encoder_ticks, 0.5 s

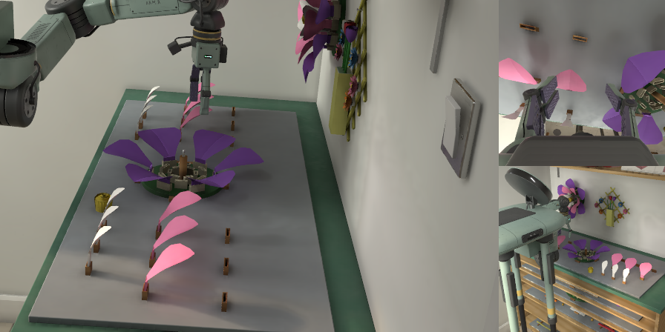R joints -85 104 72 106 -109 -104 -36, 615 225 119, -2 0 -100, 18 -98 -1, 82. Torso joints 575. Base. Camera 668 -1512 695, 4 92 -39, 100 -1 8
1084,3231,2862,3249,806,859,1641,82,575,0,0,2048

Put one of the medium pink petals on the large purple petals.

1062,3261,2892,3222,789,868,1810,82,575,0,0,2048
